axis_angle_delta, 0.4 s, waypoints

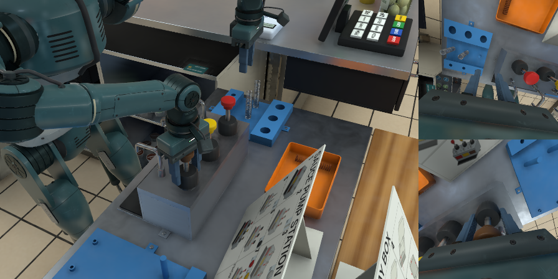R 453 -99 958, 1 -2 -100, -29 -96 1, 51. L 451 243 1061, 0 -1 -100, 3 -100 1, 34. Base. Camera 790 -630 1567, -36 69 -63, 89 45 -1

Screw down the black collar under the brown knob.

right position: -0.1 0.0 0.0; rotation: 0.01 -0.01 -1.00 50.9; gripper: 4.2
left position: 0.0 0.0 0.0
base: 0.0 0.0 0.0
